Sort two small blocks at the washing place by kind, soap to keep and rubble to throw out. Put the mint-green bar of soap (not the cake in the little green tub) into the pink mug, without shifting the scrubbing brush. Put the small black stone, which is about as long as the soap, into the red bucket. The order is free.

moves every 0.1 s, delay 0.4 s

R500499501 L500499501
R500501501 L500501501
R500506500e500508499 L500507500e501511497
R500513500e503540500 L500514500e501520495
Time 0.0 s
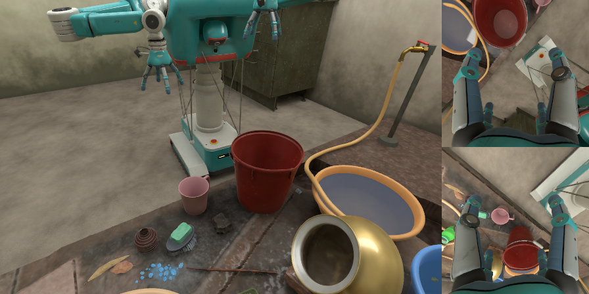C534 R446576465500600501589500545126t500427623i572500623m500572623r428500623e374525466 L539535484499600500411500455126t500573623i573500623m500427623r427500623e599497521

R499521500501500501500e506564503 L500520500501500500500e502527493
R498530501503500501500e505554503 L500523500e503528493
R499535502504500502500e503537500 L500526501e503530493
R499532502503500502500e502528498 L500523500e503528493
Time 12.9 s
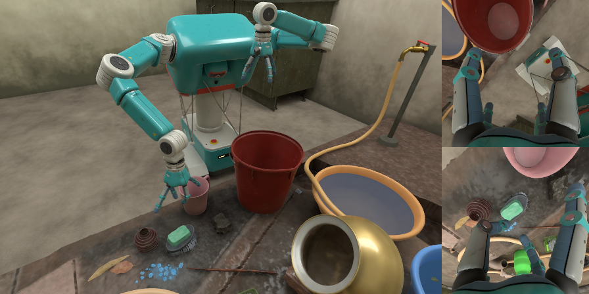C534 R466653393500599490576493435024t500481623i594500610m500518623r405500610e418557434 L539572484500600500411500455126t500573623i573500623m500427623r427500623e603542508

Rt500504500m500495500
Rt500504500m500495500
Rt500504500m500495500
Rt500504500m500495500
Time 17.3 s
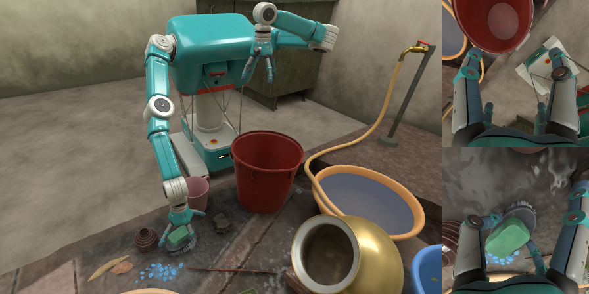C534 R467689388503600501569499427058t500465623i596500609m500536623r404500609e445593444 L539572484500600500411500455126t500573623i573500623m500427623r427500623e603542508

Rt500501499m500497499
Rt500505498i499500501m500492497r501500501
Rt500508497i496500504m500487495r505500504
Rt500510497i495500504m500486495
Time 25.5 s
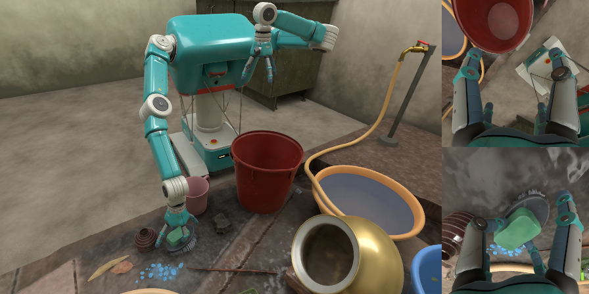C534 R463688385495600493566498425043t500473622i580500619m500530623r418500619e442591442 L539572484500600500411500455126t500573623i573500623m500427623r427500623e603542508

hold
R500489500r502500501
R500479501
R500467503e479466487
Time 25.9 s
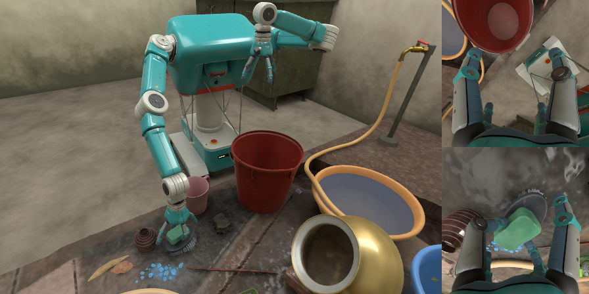C534 R463685384494600493566499425043t500473622i576500621m500530623r423500621e440588440 L539572484500600500411500455126t500573623i573500623m500427623r427500623e603542508

R501460507500501499500e477460487
R503456512501503499500e476459490
R504458517501505499500e478462494
R506464525502506498500e480466497
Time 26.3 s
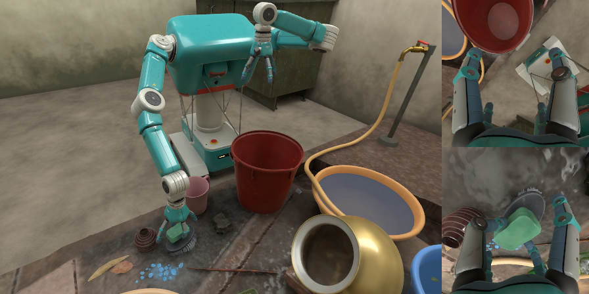C534 R463680385494600493566499425043t500473622i576500622m500530623r424500622e434579437 L539572484500600500411500455126t500573623i573500623m500427623r427500623e603542508

R509469531502506498500
R510480538502507498500
R511489542502508498500
R511496543502508498500
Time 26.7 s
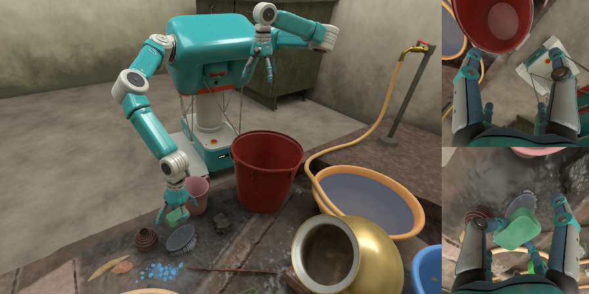C534 R464665389495600494563499422043t500474622i576500622m500529623r424500622e426566434 L539572484500600500411500455126t500573623i573500623m500427623r427500623e603542508

R511500543502507498500
R510501541502507498500
R510501537501507498500
R508500528501505499500e503499499
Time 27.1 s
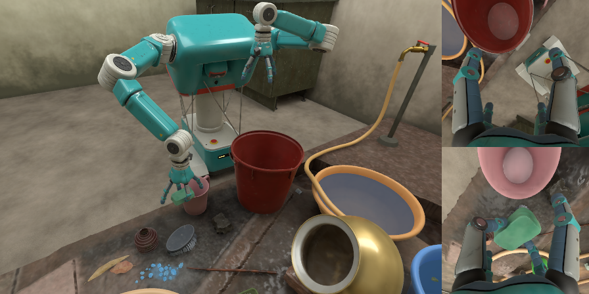C534 R468656405497600497554499416043t500474622i576500622m500530623r424500622e420556434 L539572484500600500411500455126t500573623i573500623m500427623r427500623e603542508

R505500520501503499500e504499499
R502499510
hold
R500498500
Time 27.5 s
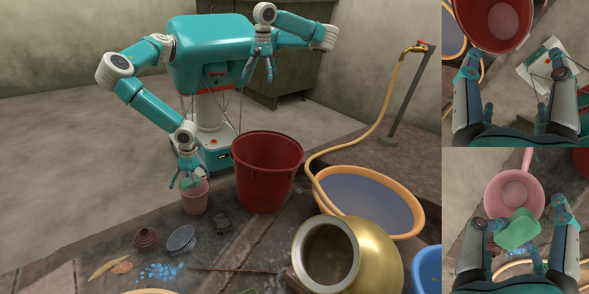C534 R472657423500600499545499411043t500474622i576500622m500530623r424500622e418555434 L539572484500600500411500455126t500573623i573500623m500427623r427500623e603542508

hold
hold
hold
R500508501t500528485m500458473
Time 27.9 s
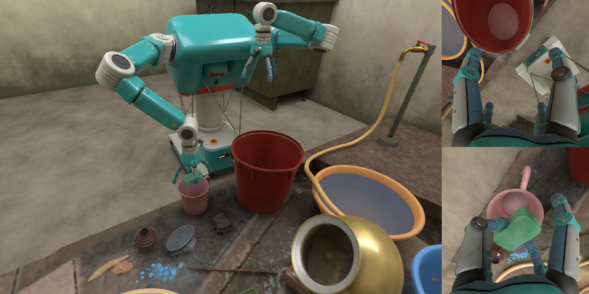C534 R473657428500600500543500409043t500474622i576500622m500530623r424500622e419555434 L539572484500600500411500455126t500573623i573500623m500427623r427500623e603542508

R501518501t500526487m500461476
R500524501t500525488m500462478
R500524500500501500500t500524488m500464479
R500521501t500524489m500465481
R501516501t500523489
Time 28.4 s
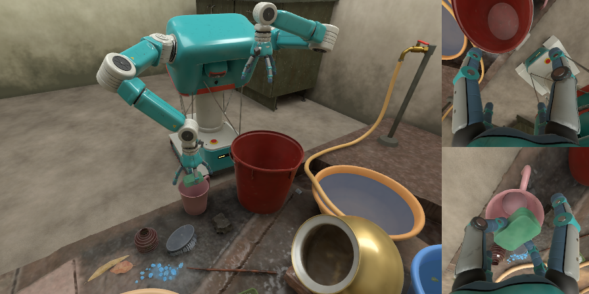C534 R473660428501600500543500410043t500473622i576500622m500530623r424500622e419556434 L539572484500600500411500455126t500573623i573500623m500427623r427500623e603542508

R501511500m500466482
R500509500t500522490
R500508500
R500507501m500467483
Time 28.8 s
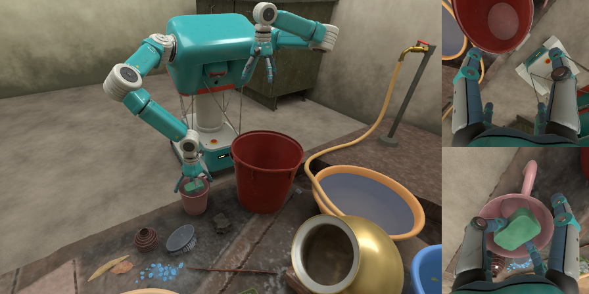C534 R474671428500600500542500409043t500473622i576500622m500529623r424500622e423565434 L539572484500600500411500455126t500573623i573500623m500427623r427500623e603542508

R500503501
hold
hold
R500499500500500501500t500512496m500482494r501500500
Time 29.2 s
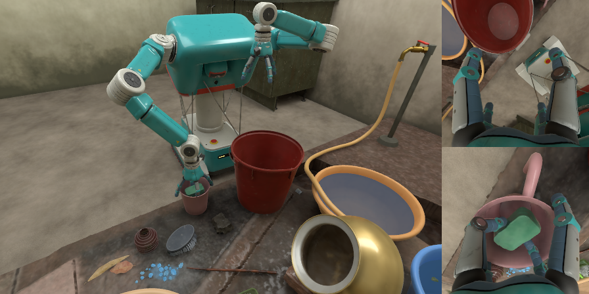C534 R474675428500600500542500409043t500473622i576500622m500529623r424500622e424568434 L539572484500600500411500455126t500573623i573500623m500427623r427500623e603542508

Rt500501500i500500501m500499500r501500500
R500499500500500500500t500499500i500500501m500501500r500500501
Rt500498500i499500500m500502500r500500501
Rt500497500i501500499r501500500
Rm500502500r501500500
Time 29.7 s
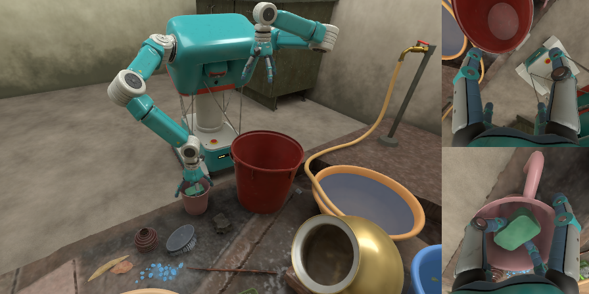C534 R474676428500600500542500409044t500472623i576500621m500530623r424500622e425569434 L539572484500600500411500455126t500573623i573500623m500427623r427500623e603542508

Ri498500500
Ri497500501r502500501
Ri498500501
Rr503500501
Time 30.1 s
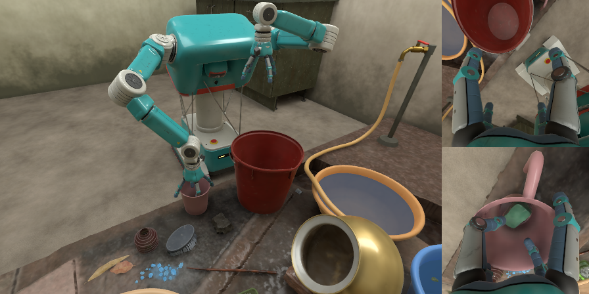C534 R474676428500600500542500409048t500470623i578500621m500531623r421500621e425569434 L539572484500600500411500455126t500573623i573500623m500427623r427500623e603542508

Rr503500501
hold
Rr502500501
R500492500r502500501e501493499
R500482501i498500501
R501469499i499500501r501500501
R503458495t500498500i509500495m500501500r489500494
R510459485499499499500i514500492r486500492
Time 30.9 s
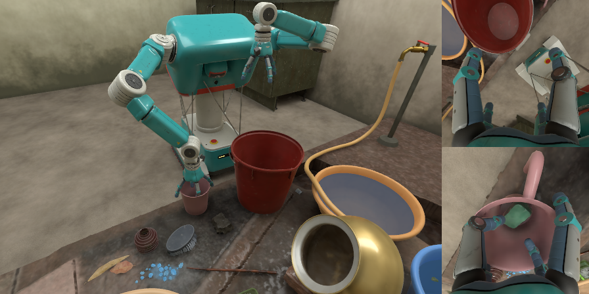C534 R474675428500600500542500409050t500469623i577500621m500532623r424500622e425567434 L539572484500600500411500454126t500573623i573500623m500427623r427500623e603542508

R521472472497496498500i516500490r487500492
R528488462495495498500t500499500i512500492r488500491e523499496
R531497458495495498500i507500494e530507496
R531501458495495498500r494500495e531513498
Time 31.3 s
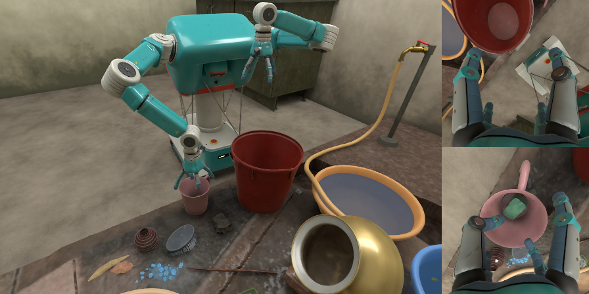C534 R475662427500600500542500409051t500468623i580500619m500533623r420500620e422560434 L539572484500600500411500455126t500573623i573500623m500427623r427500623e603542508

R530503460496496498500i502500498r497500498e529517501
R525502466496497498500i502500498e527516502
R517502476497497498500i502500498r499500499e520512502
R510499485
